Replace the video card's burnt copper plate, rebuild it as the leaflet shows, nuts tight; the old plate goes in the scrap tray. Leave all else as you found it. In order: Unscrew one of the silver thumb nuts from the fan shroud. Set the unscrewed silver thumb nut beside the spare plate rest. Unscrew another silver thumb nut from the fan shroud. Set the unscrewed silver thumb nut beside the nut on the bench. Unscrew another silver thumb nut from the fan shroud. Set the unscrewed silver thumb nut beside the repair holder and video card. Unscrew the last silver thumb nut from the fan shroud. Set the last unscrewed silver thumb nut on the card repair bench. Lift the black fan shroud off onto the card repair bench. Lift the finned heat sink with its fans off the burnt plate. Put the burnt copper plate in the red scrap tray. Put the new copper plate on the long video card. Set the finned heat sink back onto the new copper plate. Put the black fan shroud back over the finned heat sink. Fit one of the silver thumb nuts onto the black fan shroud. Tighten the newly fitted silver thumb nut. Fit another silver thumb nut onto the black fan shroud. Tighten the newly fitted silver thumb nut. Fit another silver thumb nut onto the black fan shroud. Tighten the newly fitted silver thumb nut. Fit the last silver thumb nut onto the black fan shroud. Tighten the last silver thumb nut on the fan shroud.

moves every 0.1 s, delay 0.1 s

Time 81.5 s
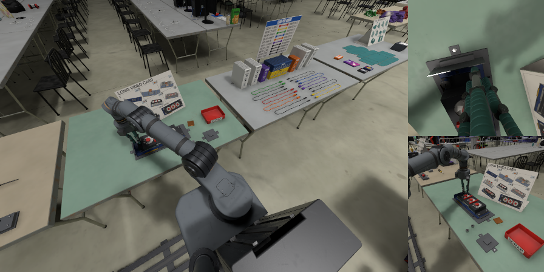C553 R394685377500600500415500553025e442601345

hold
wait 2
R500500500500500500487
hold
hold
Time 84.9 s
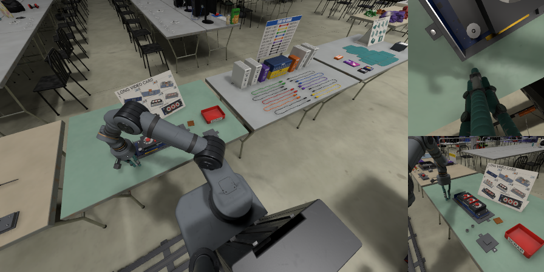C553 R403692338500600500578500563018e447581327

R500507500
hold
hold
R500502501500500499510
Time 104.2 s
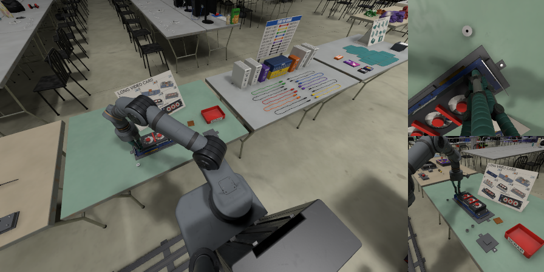C553 R402684362500600500412500452011e450584340

R500500500500558500500
R500501500500558500500
R500500500500558500500
R500500500500558500500
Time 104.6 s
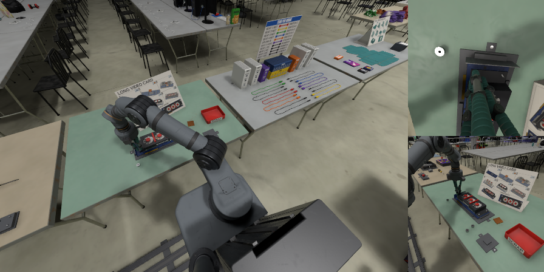C553 R402684362500600500406500533011e450584340

R500500500500558500500
R500500500500558500500
R500500500500558500500
R500500500500558500500e501503501
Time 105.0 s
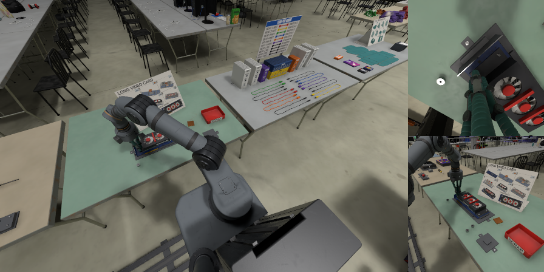C553 R402684362500600500464500593011e450583340

R500500500500557499500
R500500501500558500500
R500501500500558500500
R500500500500557500500
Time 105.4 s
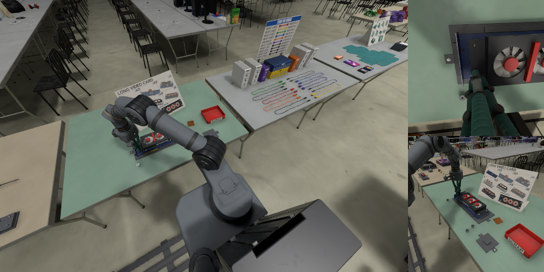C553 R402683362500600500548500588011e450584340

R500500500500553500500
R500504500500534500500
R500508500500508500500
R500507500500477500500
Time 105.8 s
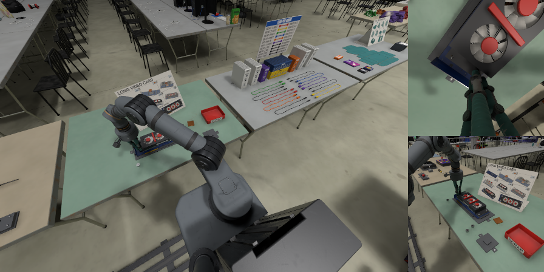C553 R402684362500600500594500534011e449584340

R500506500500452500500
R500506500500441500500
R500506500500439500500
R500506500500439500500
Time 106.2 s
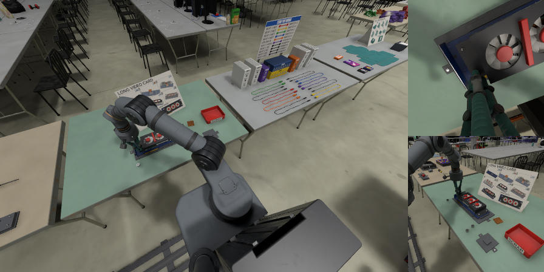C553 R402684362499600500562500579011e449584340

R500506500500439500500
R501506500500439499500
R501506500500439499500
R501506500500439500500
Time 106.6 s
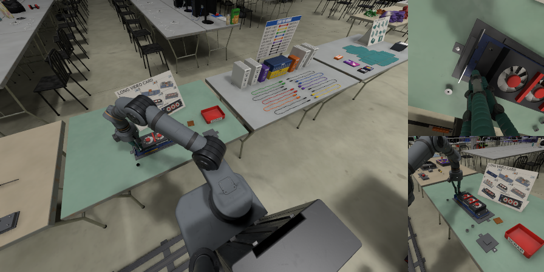C553 R401684362499600500478499597011e449584340

R501505501500443500500
R501502501500464499500
R501498501500486499500
R501497501
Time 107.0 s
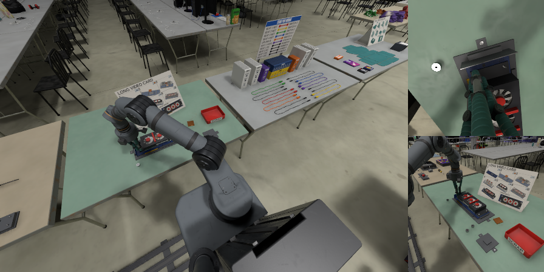C553 R402684362500600500417500556011e449584340

hold
hold
R499500500
R499500500500500500514
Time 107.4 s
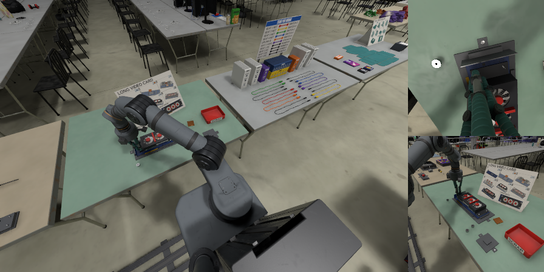C553 R402683362500600500416500554011e450584340

hold
hold
hold
hold
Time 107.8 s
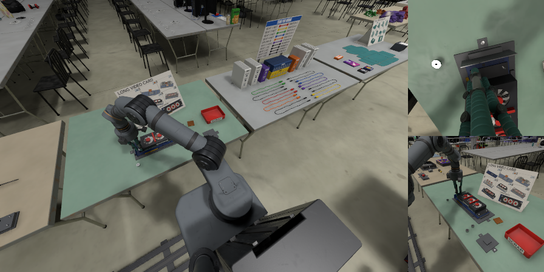C553 R402683362500600500416500554024e450584340

hold
R500501500
R500503500
R500505500
R500507500
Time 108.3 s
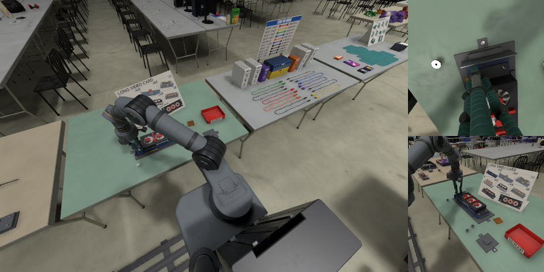C553 R402684362500600500416500554025e450584340

R500507500
hold
hold
hold
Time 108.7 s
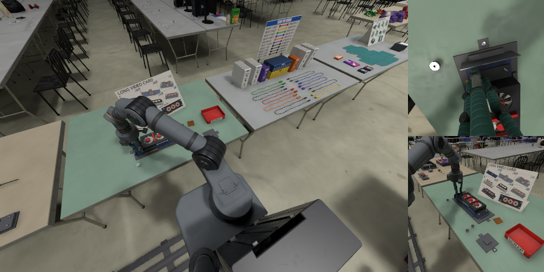C553 R402686362500600500416500554025e449585340

R500500500500500500487
hold
hold
hold
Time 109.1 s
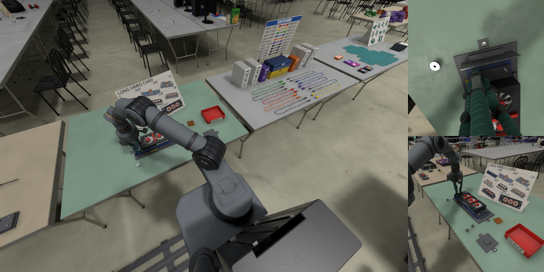C553 R402686362500600500416500554020e449585340

hold
hold
R500500501500500500490
hold
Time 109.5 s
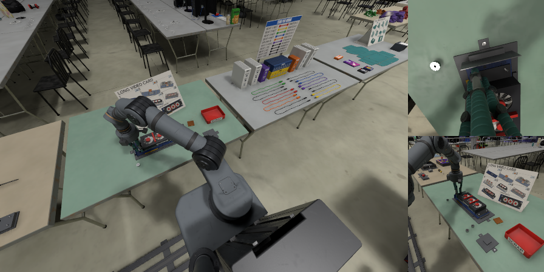C553 R402686362500600500416500554019e449585340

R500498501
R500496501
R500495501
hold
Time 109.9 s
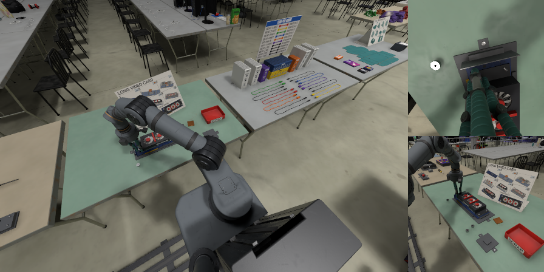C553 R402685362500600500416500554019e449585340

hold
hold
R500493500
R500485499500501500500
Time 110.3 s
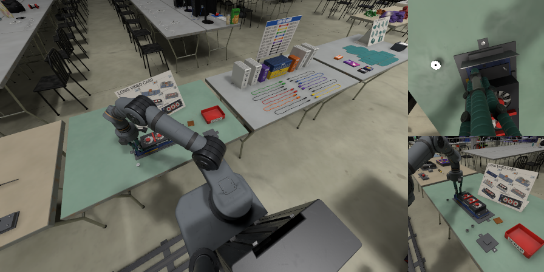C553 R402685362500600500416500554018e449584340

R502478492500506500500
R504477482500514500500e509483490
R506484467500525500500
R508494456499535499500
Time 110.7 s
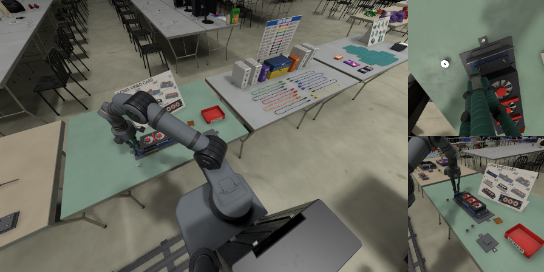C553 R403676357499600501425499566018e452578337

R508502452499542499500
R508508452499545499500
R508517456500544500500
R508525463500541500500
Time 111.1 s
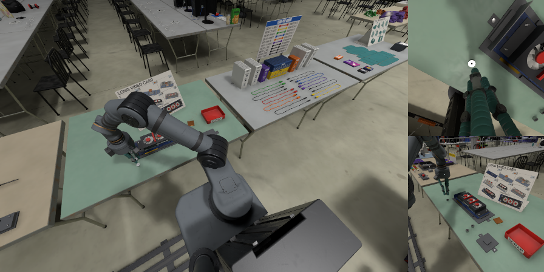C553 R406678337500600501478499597018e455572327

R505530476499534500500
R502530489499525500500
R500525497499515500500
R500517499500506501500
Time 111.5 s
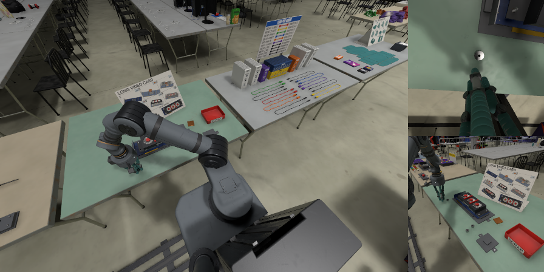C553 R408690328500600500523500597019e452576322

R500510500
R501506500
hold
hold
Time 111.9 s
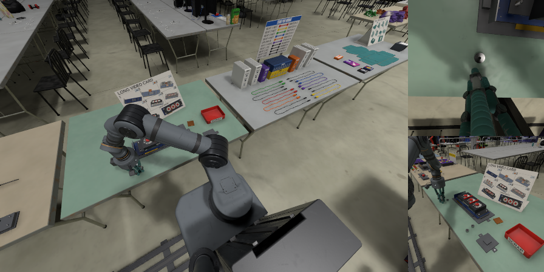C553 R408694328499600500525500597018e450579322

R500502500500500499510
hold
hold
hold
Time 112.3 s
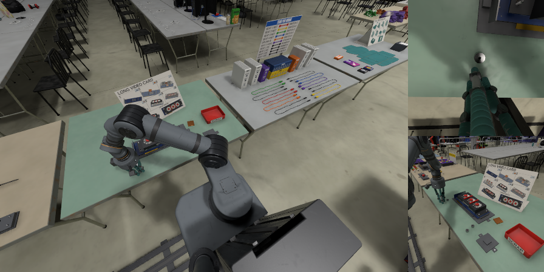C553 R408694328500600500525500597026e450579322

hold
hold
R500496501
R500488501
R500480500
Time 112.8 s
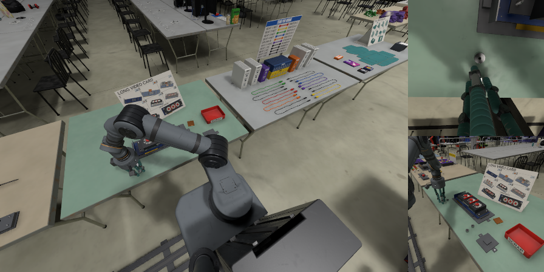C553 R408694328500600500525500597029e450579322

R500476500
R500480500
R500490500
hold
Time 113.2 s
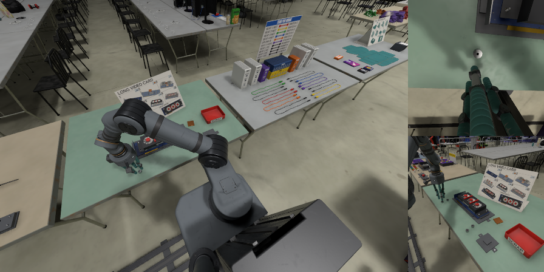C553 R408685328500600500525500597029e453573321

hold
hold
R500493502500503500540
R501487507500505500540
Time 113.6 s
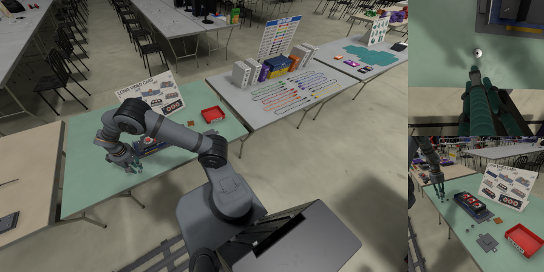C553 R408684328500600500525500597029e453573321

R503484517500509500540
R505486529500513500540
R506491540500518500540
R508496547500522500540
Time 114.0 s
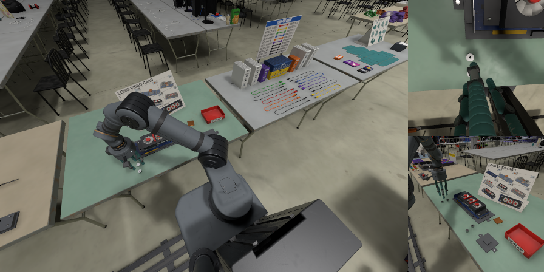C553 R409678335500600500538500593050e456570325

R509499550500525500540
R508500551500526500540
R507500551500525500540
R507500549500523500540
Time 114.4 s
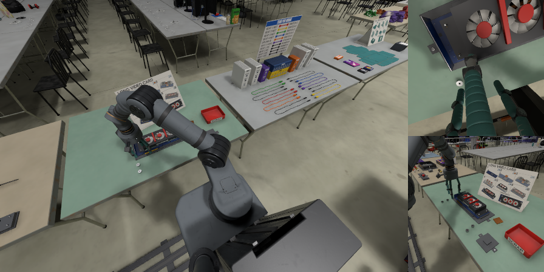C553 R413677356500600500568500573085e459572337

R507500543501519500534
R506501536501514500500
R504503526501509500500
R502504517501506500500
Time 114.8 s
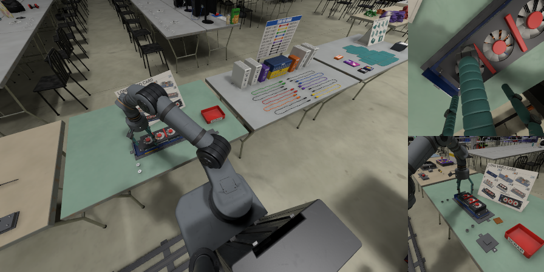C553 R416677375500600499586500550121e460577347

R501503507
R500501502
R500500500
hold
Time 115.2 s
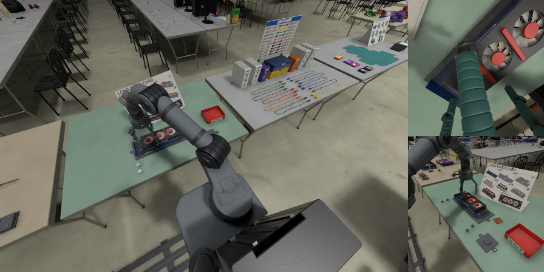C553 R417678379500600500589500546128e460579350

R500501500
R499506500
R499511499500499501500
R499515500
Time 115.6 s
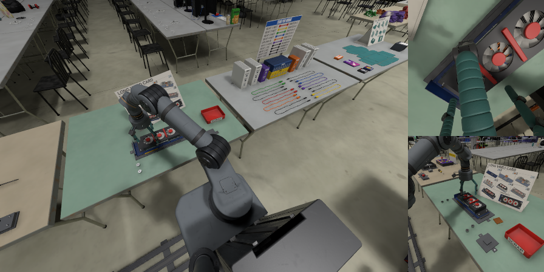C553 R416680379500600500589500546128e460580350

R500515500
R500512500
R500509500
R500505500
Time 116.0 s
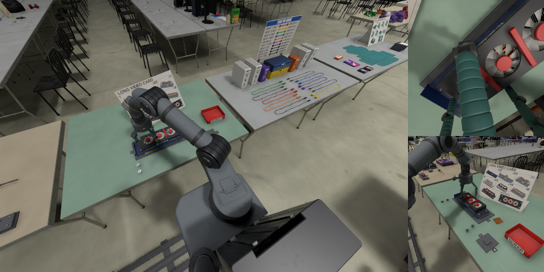C553 R417686379500600500589500546128e459583350

hold
hold
R500501500500500500472
hold
hold
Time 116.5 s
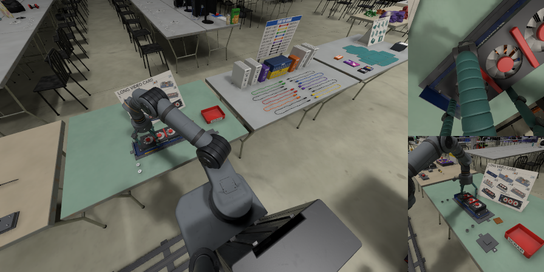C553 R416687379499600500589501546127e459584351

hold
hold
hold
hold
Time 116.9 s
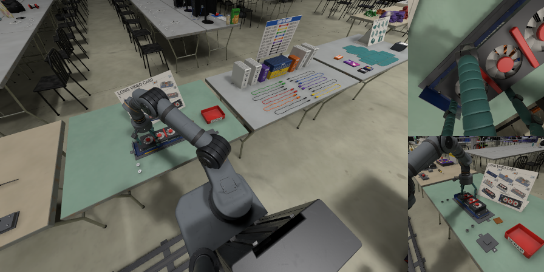C553 R416687379500600500589501546119e459584351

hold
R500496500
R500490500
R500485500
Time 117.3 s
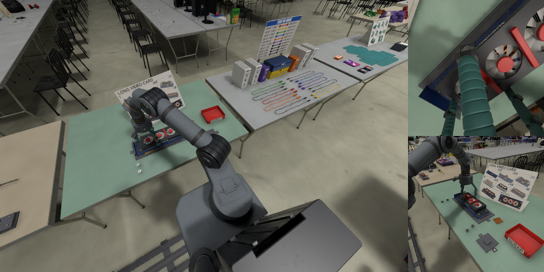C553 R416686379499600500589501546119e459583351

R500482500
R499476499500499499500
R497471496500496499500
R490475485500490499500e499490488
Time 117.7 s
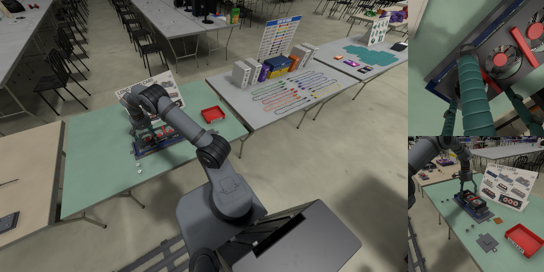C553 R416678379499600500588501547119e461579349

R483484474500484499500
R479493469500481499500
R479499470500481500500
R481501473500481500500
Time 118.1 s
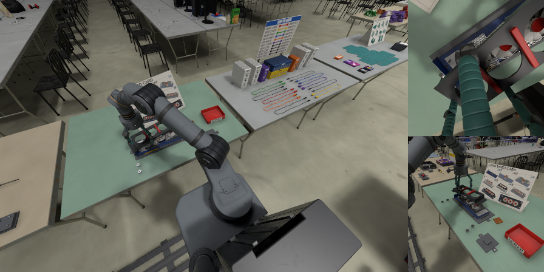C553 R410671370500600500576500565119e458576343

R483500475500481500500
R483499476500481500500
R483500476500482500500
R484500477500482500500
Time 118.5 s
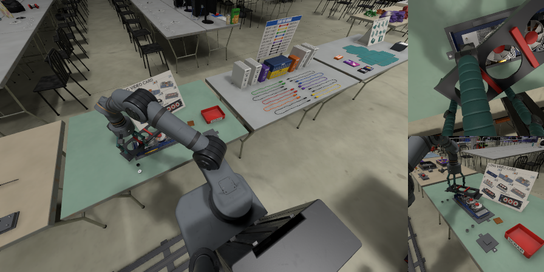C553 R402671359500600500555500584119e452576337

R484500478500481500500
R484499477500481500500
R485499477500482500500
R484500477500481500500
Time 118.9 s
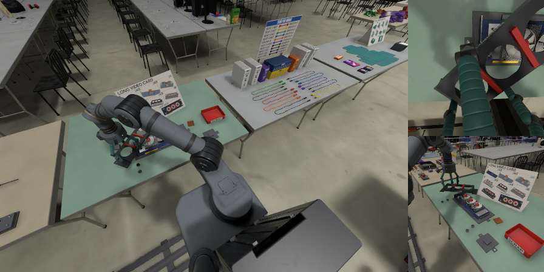C553 R395671349500600500529500596119e447578331

R484501477500481500500
R484502477500481500500
R483504477500481501500
R483508477500481501500
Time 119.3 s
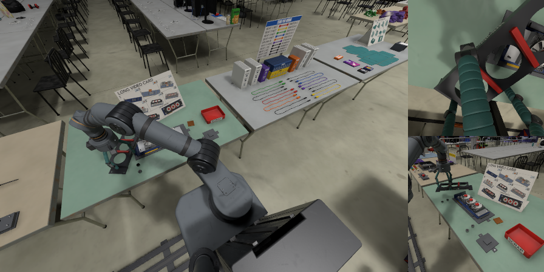C553 R388671339500600500500500600119e442580324

R484512477500482500500
R485519479501482500500
R487526482501482501500
R492531487500484501500
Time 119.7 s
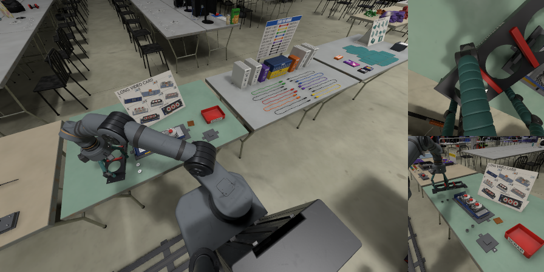C553 R381677329500600500472500596119e436585318

R495531494500487501500
R498526498500493501500
R499518500
R500511500
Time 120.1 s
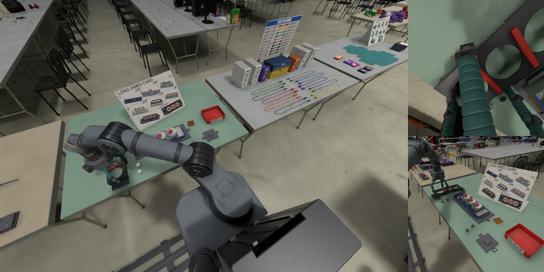C553 R379690325500600500454500589119e432593316

R500506500
hold
hold
R500502500500499500510
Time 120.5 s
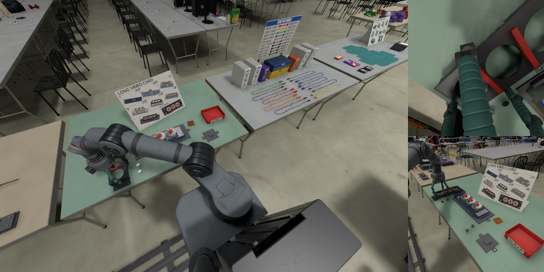C553 R378693325500600500454500589119e432595316

hold
hold
hold
R500498500
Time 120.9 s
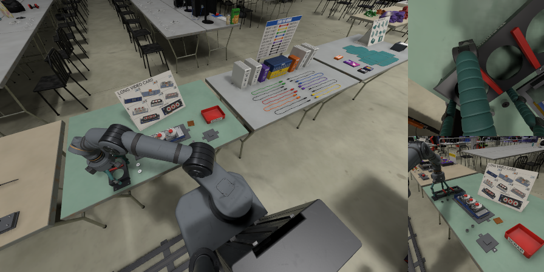C553 R379693325500600500453500588128e432596316

R500491500
R500482501500501500500
R504472506500506500500
R509467513500512500500
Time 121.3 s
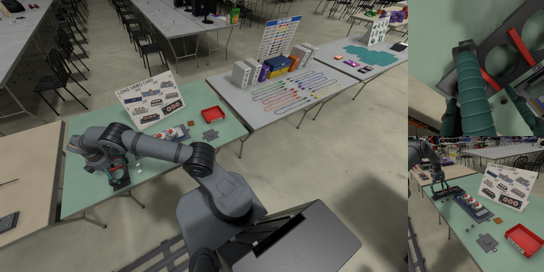C553 R379689325500600500454500589128e432593316

R519475527500522500500e517480518
R528486539500532499500e523486526
R532495546499538499500
R532499547499541500500
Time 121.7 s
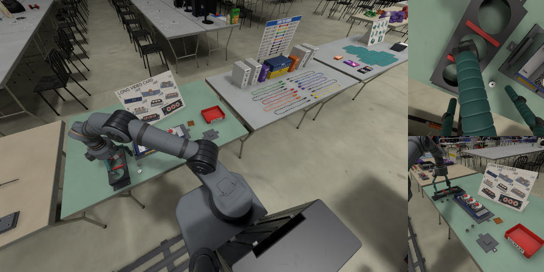C553 R386679336499600501484499599128e440584323

R532500547500543500500
R533500547500544499500
R533500547500542499500
R531500546500540500500
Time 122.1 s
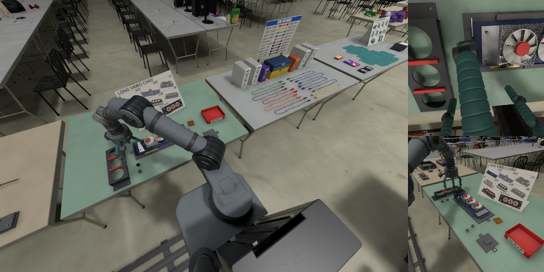C553 R400678356500600500546500589128e450581336

R529500541500533500500
R525500535500526500500
R518502526501517499500
R511503517501510499500
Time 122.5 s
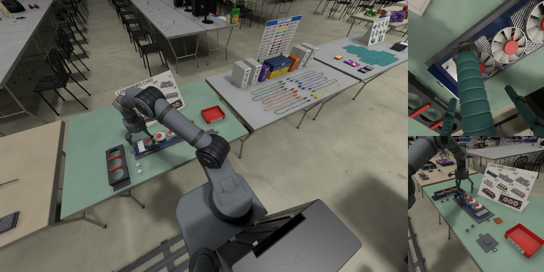C553 R413678374499600500584501554128e458580347

R504502507
R502501503500501500500
hold
R500500500
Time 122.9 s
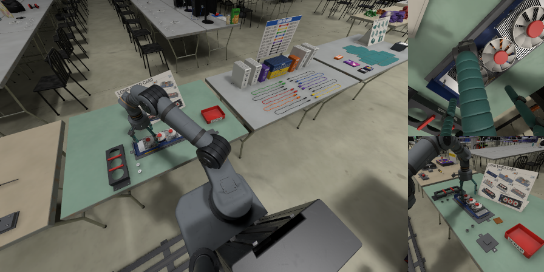C553 R416679379500600500589500546128e460580349

hold
hold
hold
R499500499
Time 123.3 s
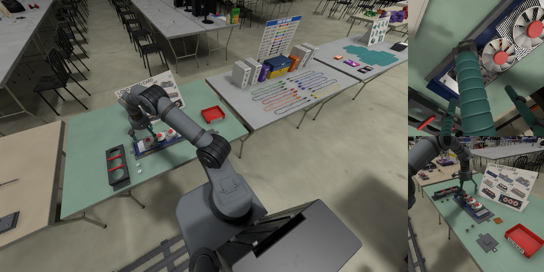C553 R416679379500600500589500546128e460580349

hold
hold
hold
R501505500500500500492
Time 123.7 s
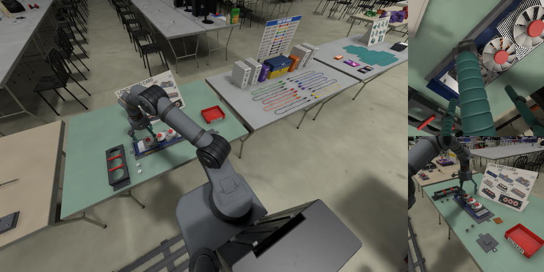C553 R415679379500600500589500546128e460580349

R501510500
R500514500
R500516501
R500516501
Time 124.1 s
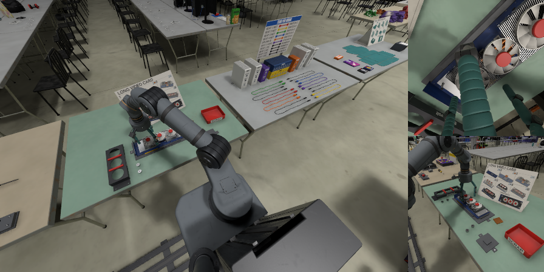C553 R416684378500600500589500546120e459582350

R500513500
R500510500
R500508500
hold
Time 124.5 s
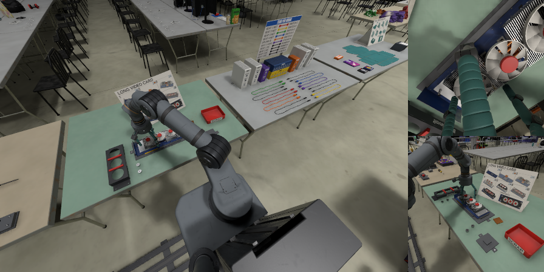C553 R416689379500600500589500546120e458586351

R500501500
hold
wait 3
R501500501
hold
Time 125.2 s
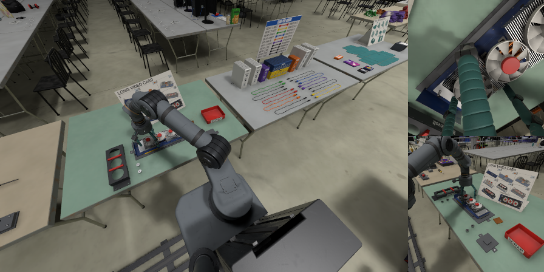C553 R416690379500600500589500546120e458586351

hold
hold
R500501500500500500470
hold
R500501500
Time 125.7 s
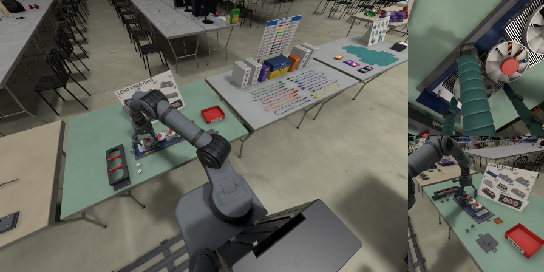C553 R416690379500600500589500546120e458586351

hold
hold
hold
hold
